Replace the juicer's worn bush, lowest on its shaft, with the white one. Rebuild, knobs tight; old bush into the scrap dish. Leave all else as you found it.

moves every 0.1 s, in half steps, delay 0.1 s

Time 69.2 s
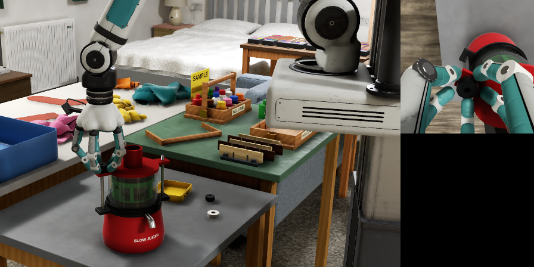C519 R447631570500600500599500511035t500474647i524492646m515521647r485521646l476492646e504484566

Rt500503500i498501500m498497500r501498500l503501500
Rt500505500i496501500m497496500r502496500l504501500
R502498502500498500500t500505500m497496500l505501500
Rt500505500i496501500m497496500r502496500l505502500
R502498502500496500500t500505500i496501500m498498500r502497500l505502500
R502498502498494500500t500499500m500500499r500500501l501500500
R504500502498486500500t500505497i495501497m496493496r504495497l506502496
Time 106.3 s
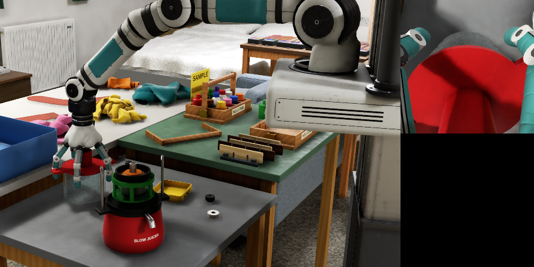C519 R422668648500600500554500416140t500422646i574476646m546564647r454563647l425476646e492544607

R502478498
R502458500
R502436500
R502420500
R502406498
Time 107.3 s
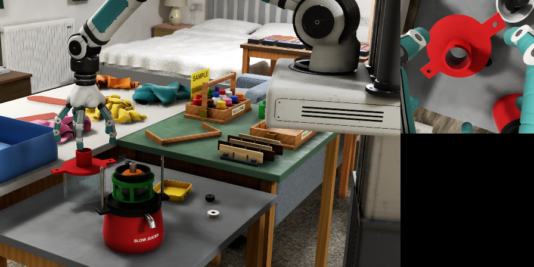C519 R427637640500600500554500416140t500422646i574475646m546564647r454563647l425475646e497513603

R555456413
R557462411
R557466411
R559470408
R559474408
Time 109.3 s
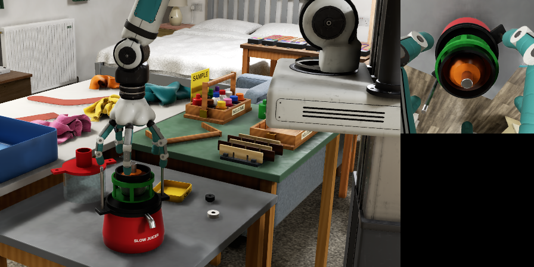C519 R464633581500600500554500416132t500429646i571477646m544561647r456560647l429477646e511478573

R504550502i495502500m497496500r503496500l506502500
R504534502i496501500m498497500r503496500
R502516500t500501500
Rt500503500i498501500m499498500
Rt500502500i496502500m498497500r502497500l504502500
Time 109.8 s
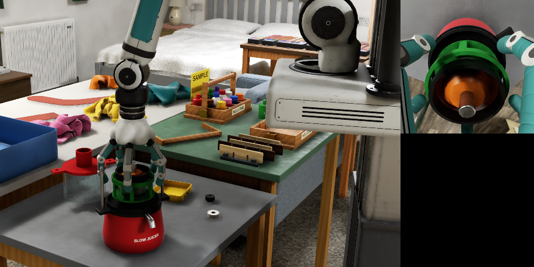C519 R464643581500600500554500416120t500430646i564479646m540555647r460554647l437479646e503486574

R502498502t500509501i486505500m491488500r509488500l514505500
Rt500502500i499500500m499499500r501499500l501500500
Rt500504500i499500500m499499500r501500500l500500501
Rt500502500i500499500m499499500r500501500l499500500
Rt500504500i499500500m497496500r500499500l501500500
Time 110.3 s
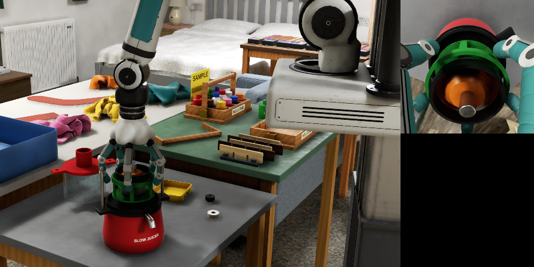C519 R464643581500600500554500416108t500436647i559481646m536550647r464550647l441481647e503486574

Rt500504500m497496500r500499500l500500499
Rt500505500m497496500r499500500l499500500
Rt500505500m500501500
Rt500505500m501501500
Rt500507499i488504499m493490498r508490499l513504499
Rt500515497i476508496m484478495r515480496l525508496
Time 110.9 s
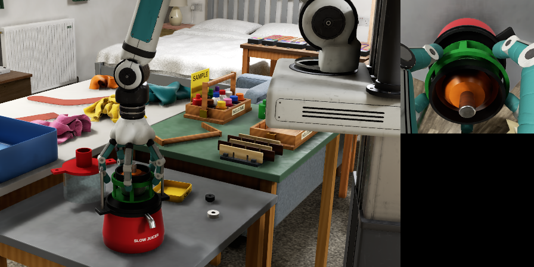C519 R464643581500600500554500416103t500442647i558481646m535548647r464549647l441481646e503486574

Rt500523495i468511492m478469490r521472492l533510492
R502488502i470511493m479471491r520474493l530510493
R502478502i471511493
R502464500
R504454500
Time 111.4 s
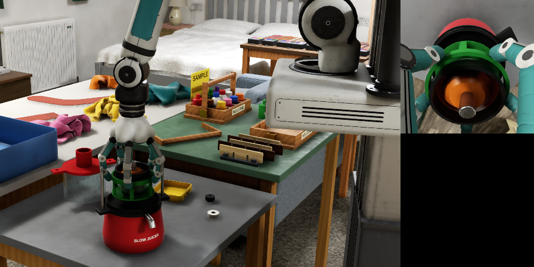C519 R464641581500600500554500416097t500444646i553482646m534546646r466546646l446482646e504485574

R502452502
R502460502
R502478500
R502492500
Ri472512493m478472491r521476493l529511493
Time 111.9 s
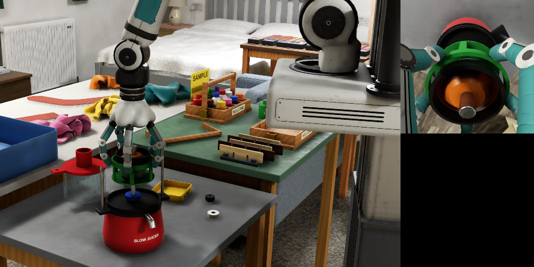C519 R464632581500600500554500416097t500444646i553482646m534546646r466546646l446482646e511478573

hold
R502494504
R503480512
R501470524
R499476550
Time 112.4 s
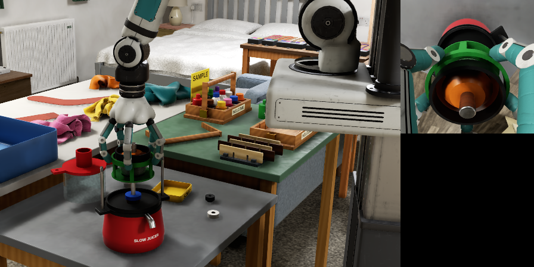C519 R464629582500600500554500416097t500444646i553482646m534546646r466546646l446483646e512478573

R499490578
R497510594
R498528596
R497542592
R497552586
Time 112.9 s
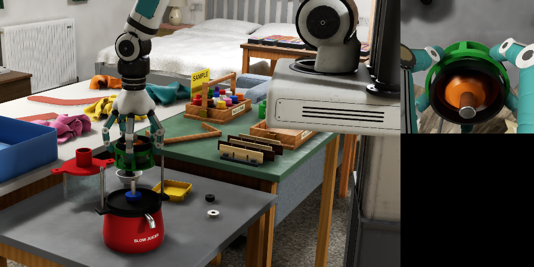C519 R463632603500600499554499416097t500444646i553482646m534546646r466546646l446483646e512480583

R497562578
R498572570i472513493r522476493l529512493
R499580560
R499584548m479473492
R500588536
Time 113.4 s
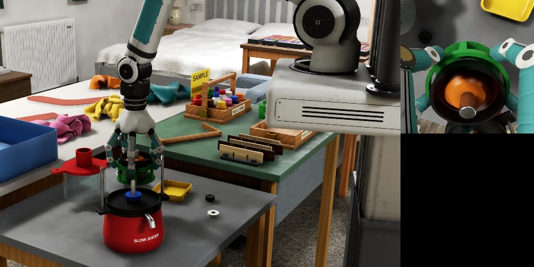C519 R462651622500600499554499416097t500445646i553482646m534546646r466546646l446483646e504496598

R499590524
R501578514
R500560506
R502540500
R504524498t500520496i472514493m478473491r522475492
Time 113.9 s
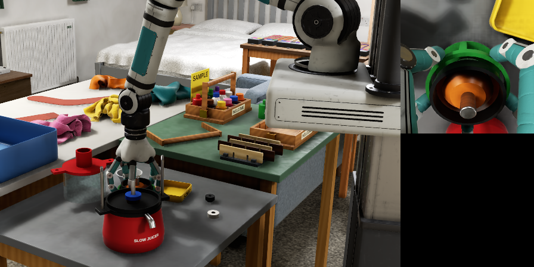C519 R461672627500600500554499416097t500445646i553483646m534546646r466547646l446484646e497515606

R502510500
hold
hold
R502498500
hold
hold
hold
R502496500
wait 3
Rt500519496i473512493m478474492r521475492l527510494
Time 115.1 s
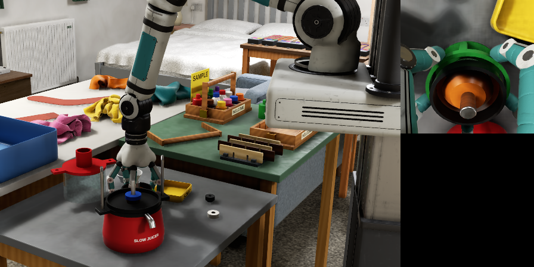C519 R461674627500600500554500416097t500445646i553483646m534546646r466547646l446483646e496518606

R500498500t500509499i487507498m489487498r510488498l513505498
Rt500499500i500500501m500500501r500500501l500500501
R502498498i501500500m501500500r500501500l499500500
hold
Rt500499500i500500499m500500499r500500499
Ri501500500m500501500r500501500l499500500
Rt500494500i504499500m502504500r497504500l495498500
Rt500491500i509497500m505507500r495507500l491497500
Ri507498500m504506500r496505500l493497500
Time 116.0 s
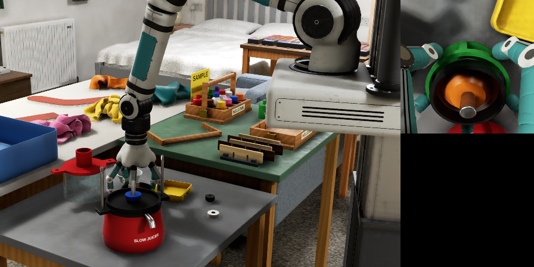C519 R461674627500600500554500416108t500439646i558481646m537550647r464551647l442482646e496518606

Rm502502500r498502500
Rl499499500
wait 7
R502488500
R502474500
R500456500
